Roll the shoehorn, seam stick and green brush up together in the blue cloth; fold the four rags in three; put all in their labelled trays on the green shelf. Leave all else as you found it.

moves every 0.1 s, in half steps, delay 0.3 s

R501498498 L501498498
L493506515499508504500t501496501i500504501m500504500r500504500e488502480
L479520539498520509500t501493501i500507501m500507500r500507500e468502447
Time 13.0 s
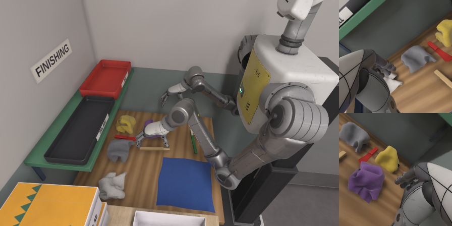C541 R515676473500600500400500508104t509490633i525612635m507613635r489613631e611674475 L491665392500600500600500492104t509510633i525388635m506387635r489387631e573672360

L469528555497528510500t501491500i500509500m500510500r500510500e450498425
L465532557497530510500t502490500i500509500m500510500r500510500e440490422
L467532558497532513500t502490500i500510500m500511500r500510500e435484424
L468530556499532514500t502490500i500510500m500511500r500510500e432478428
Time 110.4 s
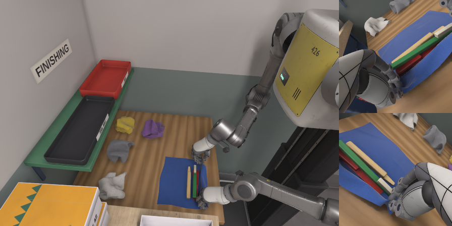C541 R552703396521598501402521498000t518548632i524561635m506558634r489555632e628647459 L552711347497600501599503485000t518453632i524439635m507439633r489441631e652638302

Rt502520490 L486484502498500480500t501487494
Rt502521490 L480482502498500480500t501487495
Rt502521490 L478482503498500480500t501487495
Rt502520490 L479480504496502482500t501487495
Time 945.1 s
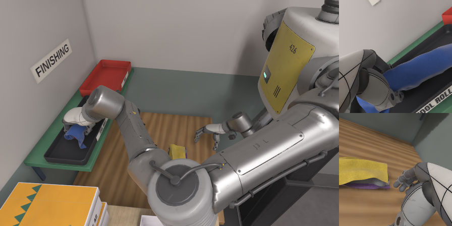C541 R557693414485598487415494552084t510501634i525601635m507601636r489601632e658634458 L430626371488599510597513479003t517459633i525438635m507441635r489444631e512574287

Lt500494498
L502498501500498500500t500494498
L500498503500494497500t500494499
L500498503500492497500
L499498502500492497500
L500500500500492497500t500493498
L500500500498492496500t500493498m500502500
L500500500497492498500t500493498
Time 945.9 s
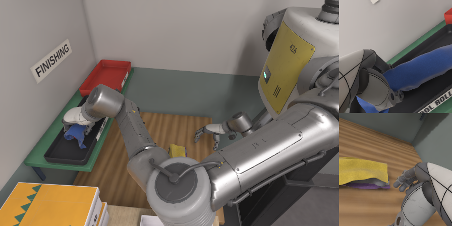C541 R557693414485598487415494552084t510501634i525601635m507601636r489601632e658634458 L429626371490599509598512483004t517459634i525438635m507441635r489444631e511574289

L500498503498492499500t500493498
L500498503500494500500t500493498
Lt500493498
L503498500t500493498
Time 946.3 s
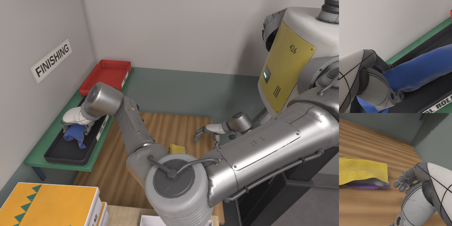C541 R557693414485598487415494552084t510501634i525601635m507601636r489601632e658634458 L429627371491599508599510488003t517459634i525438635m507441635r488443631e510574291

Lt500493498
Lt500493498
Lt500493498
Lt500493498
Lt500493498
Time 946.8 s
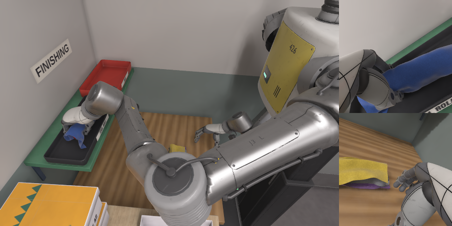C541 R557693414485598487415494552084t510501634i525601635m507601636r489601632e658634458 L429627371491599508599509491002t517459634i525439635m507442635r488443631e510574291

Lt500493498
Lt500493498
Lt500493498
Lt500493498
Lt500494498r501500500
Lt500498499i500502499m500498500r500497500
Lt499505500i500496500m500493500r500491501
Lt498510500i500492500m500489500r500490500
Lt498510501i500492501r500490500
hold
Lt500502500i500499500
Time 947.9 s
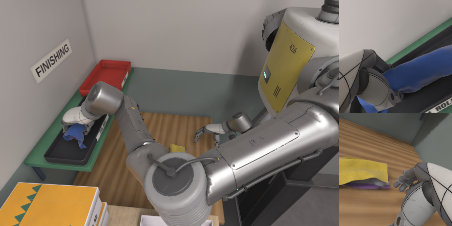C541 R557693414485598487415494552084t510501634i525601635m507601636r489601632e658634458 L429627371491599508599509491005t517459633i525438635m507439635r489439631e510574291

hold
hold
hold
Lt500502500i500498500m500497500r500498500
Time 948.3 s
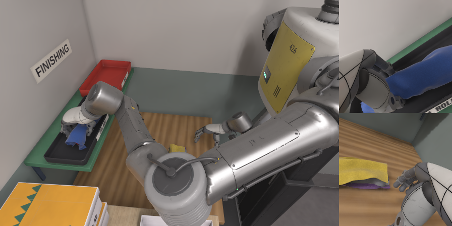C541 R557693414485598487415494552084t510501634i525601635m507601636r489601632e658634458 L429627371491599508599509491023t515469634i525430636m507430635r489430631e510574291

Lt499505500i500494500m500494500r500494500
Lt499506500i500494500m500494500r500494500
hold
hold
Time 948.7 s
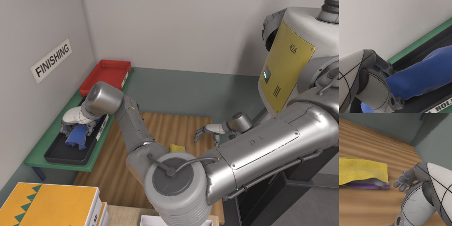C541 R557693414485598487415494552084t510501634i525601635m507601636r489601632e658634458 L429627371491599508599509491024t515469634i525430635m507430635r489429631e510574291

hold
hold
hold
hold
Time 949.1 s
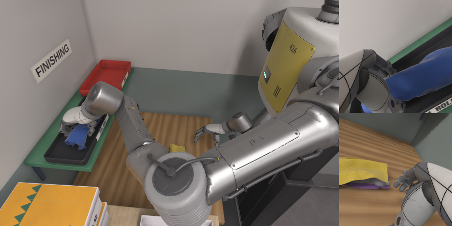C541 R557693414485598487415494552084t510501634i525601635m507601636r489601632e658634458 L429627371491599508599509491035t514475634i525424635m507424635r489423631e510574291

hold
Lt500502500i500498500m500498500r500498500
Lt499505500i500494500m500494500r500494500
Lt499506500i500493500m500493500r500493500
Lt499505500
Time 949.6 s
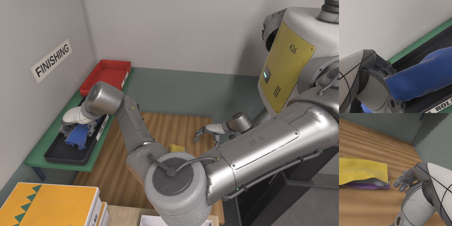C541 R557693414485598487415494552084t510501634i525601635m507601636r489601632e658634458 L429627371491599508599509491035t514475634i525424635m507424635r489423631e510574291

hold
hold
hold
hold
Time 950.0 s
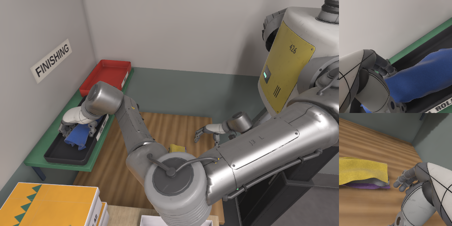C541 R557693414485598487415494552084t510501634i525601635m507601636r489601632e658634458 L429627371491599508599509491047t514480634i525417635m507417635r489417631e510574291

hold
hold
Lt500501500i500498500m500498500r500499500
Lt499505500i500495500m500495500r500495500
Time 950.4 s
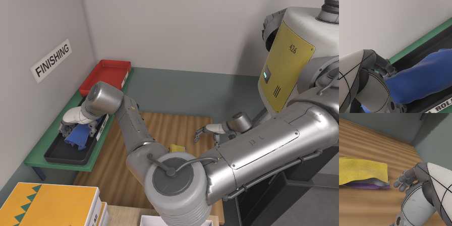C541 R557693414485598487415494552084t510501634i525601635m507601636r489601632e658634458 L429627371491599508599509491050t513482634i525416635m507416635r489416631e510574291

Lt499506500i500494500m500494500r500494500
Li500496500
hold
hold
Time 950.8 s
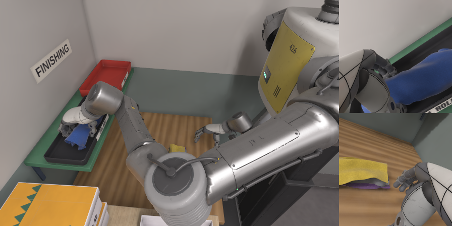C541 R557693414485598487415494552084t510501634i525601635m507601636r489601632e658634458 L429627371491599508599509491053t513484634i525414635m507414635r489414631e510574291

hold
hold
hold
hold
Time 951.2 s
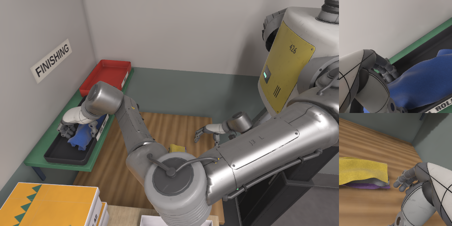C541 R557693414485598487415494552084t510501634i525601635m507601636r489601632e658634458 L429627371491599508599509491062t512488634i525410635m507410635r489410631e510574291

hold
hold
hold
hold
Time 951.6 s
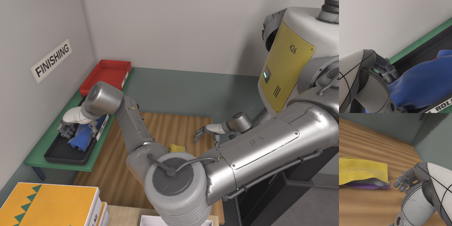C541 R557693414485598487415494552084t510501634i525601635m507601636r489601632e658634458 L429627371491599508599509491062t512488634i525410635m507410635r489410631e510574291

hold
hold
hold
hold
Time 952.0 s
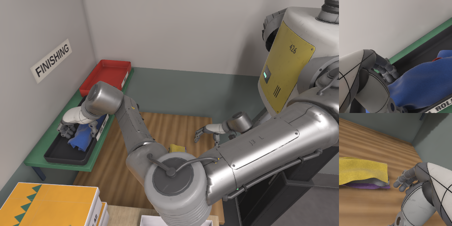C541 R557693414485598487415494552084t510501634i525601635m507601636r489601632e658634458 L429627371491599508599509491062t512488634i525410635m507410635r489410631e510574291

hold
hold
hold
hold
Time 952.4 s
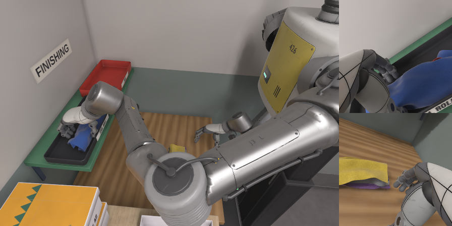C541 R557693414485598487415494552084t510501634i525601635m507601636r489601632e658634458 L429627371491599508599509491062t512488634i525410635m507410635r489410631e510574291

hold
hold
hold
hold
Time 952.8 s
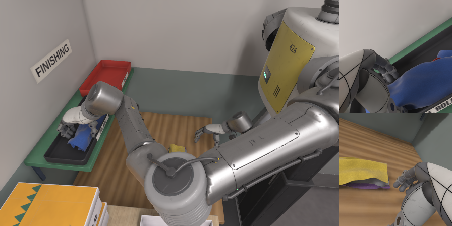C541 R557693414485598487415494552084t510501634i525601635m507601636r489601632e658634458 L429627371491599508599509491062t512488634i525410635m507410635r489410631e510574291

hold
hold
hold
hold
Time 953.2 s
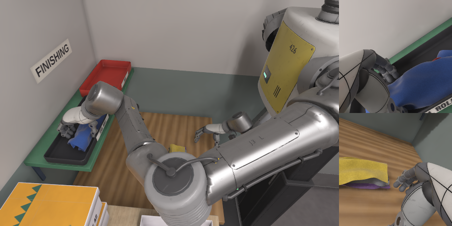C541 R557693414485598487415494552084t510501634i525601635m507601636r489601632e658634458 L429627371491599508599509491062t512488634i525410635m507410635r489410631e510574291

hold
hold
hold
hold
